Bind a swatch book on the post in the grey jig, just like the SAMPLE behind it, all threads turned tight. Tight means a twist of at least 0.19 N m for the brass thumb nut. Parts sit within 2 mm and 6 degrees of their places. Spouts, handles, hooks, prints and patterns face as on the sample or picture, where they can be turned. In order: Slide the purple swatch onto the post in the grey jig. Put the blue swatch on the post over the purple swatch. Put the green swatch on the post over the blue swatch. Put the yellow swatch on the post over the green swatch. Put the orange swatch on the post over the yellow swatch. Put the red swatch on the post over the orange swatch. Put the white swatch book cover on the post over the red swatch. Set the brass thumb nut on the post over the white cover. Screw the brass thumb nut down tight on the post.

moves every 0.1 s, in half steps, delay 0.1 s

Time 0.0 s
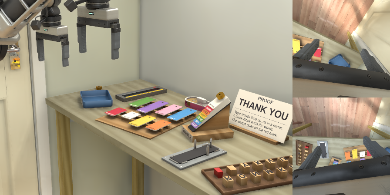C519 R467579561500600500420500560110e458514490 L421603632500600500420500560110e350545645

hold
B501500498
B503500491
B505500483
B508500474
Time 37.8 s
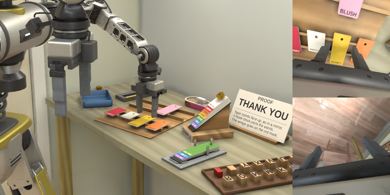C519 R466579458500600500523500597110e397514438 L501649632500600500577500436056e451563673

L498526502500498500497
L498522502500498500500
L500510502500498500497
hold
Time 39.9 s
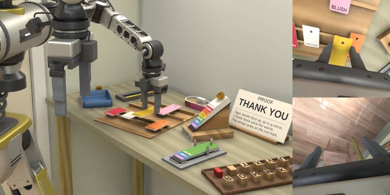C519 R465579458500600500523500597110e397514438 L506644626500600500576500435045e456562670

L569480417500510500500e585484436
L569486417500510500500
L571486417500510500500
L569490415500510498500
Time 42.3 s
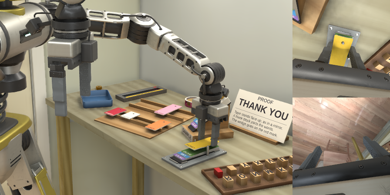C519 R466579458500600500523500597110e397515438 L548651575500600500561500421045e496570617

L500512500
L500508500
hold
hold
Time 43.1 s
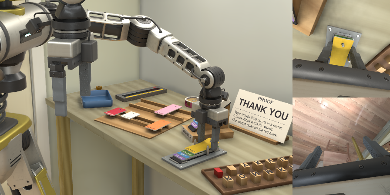C519 R466579458500600500523500597110e397515438 L548653575500600500561500421047e496572617

hold
hold
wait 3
L500476500
L496450504
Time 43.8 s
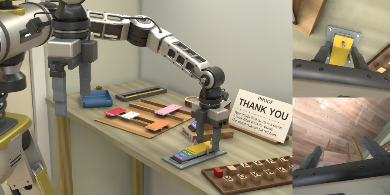C519 R466579458500600500523500597110e397515438 L548653575500600500561500421056e496572617

L479440526500496500500e493452548
L460444554500492502500
L446456575500490502500
L439470584500488500500
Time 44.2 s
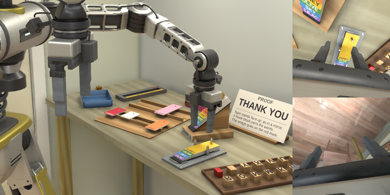C519 R466579458500600500523500597110e397514438 L542640583500600500564500423056e494563627

L435480588500488500500
L433488588500488502500
L435504588500488502500
L437518586500490500500
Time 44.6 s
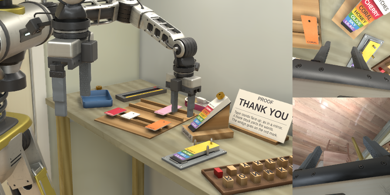C519 R466579458500600500523500597110e397514438 L528636602500600500571500430056e482558649

L437534584502490502500
L442544577502490502500
L463550550500492500500
L484548522
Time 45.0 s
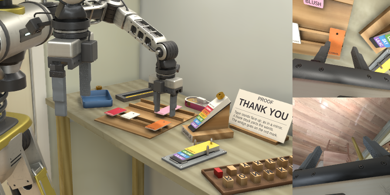C519 R466579458500600500523500597110e397514437 L515644619500600500576500435056e468561663

L495530506
hold
L500500500
hold
L500502500
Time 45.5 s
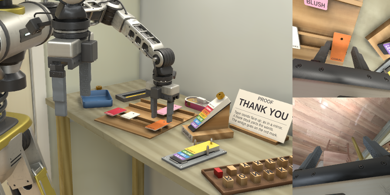C519 R466579458500600500523500597110e397514438 L514650621500600500577500436056e466563664

L500516502500498500500
L498528504500496500493
L498522504
L500508502
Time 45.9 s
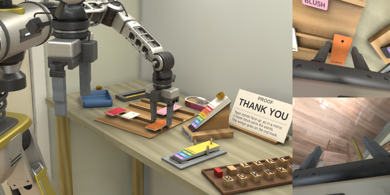C519 R466579458500600500523500597110e397514438 L514653621500600500578500437049e467564664

L500502500
L500502500500500500496
hold
L500500500500500500497
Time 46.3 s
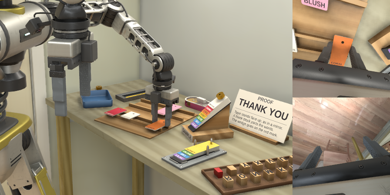C519 R466579458500600500523500597110e397514438 L514654622500600500578500437045e467564664

L500494500
L500484500
L500474500
L500470500
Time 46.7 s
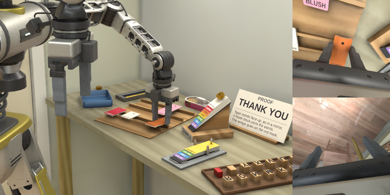C519 R466579458500600500523500597110e397514438 L514652622500600500578500437043e466564664

L500478500
hold
hold
hold
L509486487500502500500
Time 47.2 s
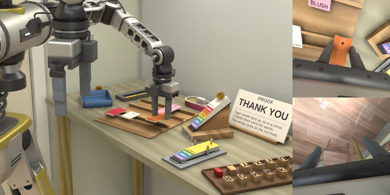C519 R466579458500600500523500597110e397514438 L514648622500600500578500437043e465563665

Re500500502 L521468472500504500500e524484484
L537456451500508500500
L551454435500510502500
L558462423500512502500
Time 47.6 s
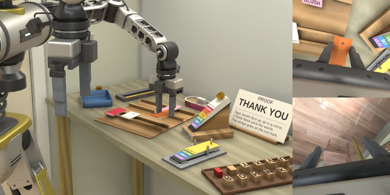C519 R466579458500600500523500597110e397514438 L518642616500600500576500435043e470560662

L561474418500512500500
L561490416500512500500
L563502414500512500500
L563512414500512498500
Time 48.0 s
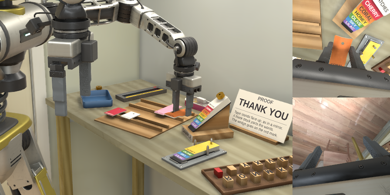C519 R466579458500600500523500597110e397514438 L532636598499600500569501428043e484559647

L563516418500512498500
L558520425500510498500
L549526437500508498500
L528534463
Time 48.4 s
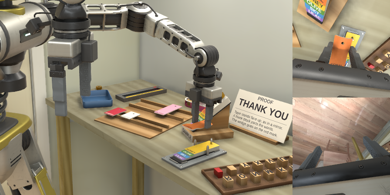C519 R466579458500600500523500597110e397514438 L545639580499600501563501422043e494563626

L509536489
L502524502
hold
hold
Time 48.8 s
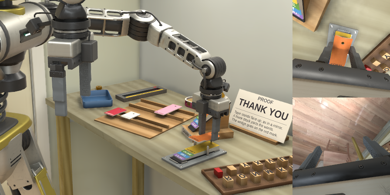C519 R466579458500600500523500597110e397514438 L548646575500600501562501421043e496568618

hold
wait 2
L500500502
hold
hold
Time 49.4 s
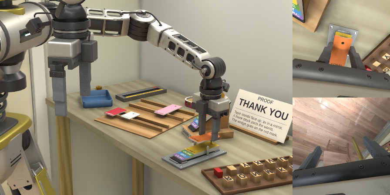C519 R466579458500600500523500597110e397514438 L549646575500600500562500421043e496568618

hold
L500508500
L500518500
L500518500
L500514500
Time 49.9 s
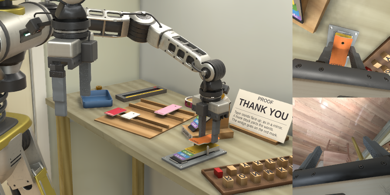C519 R466579458500600500523500597110e397514438 L549648575500600500562500421043e496569618

L500516498
L500520498500502500503
L500518500
hold
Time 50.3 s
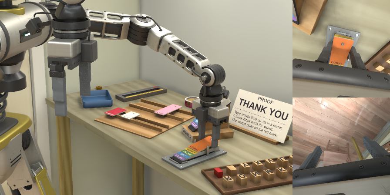C519 R466579458500600500523500597110e397514438 L549652575500600500561500421046e496571617

L500502500
hold
hold
hold
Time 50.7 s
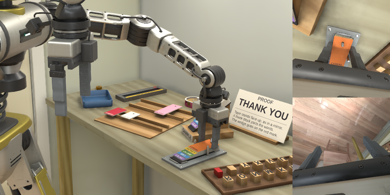C519 R466579458500600500523500597110e397514438 L549652575500600500561500421046e496571616

hold
hold
L498500500500500502503
L498500500500500502503
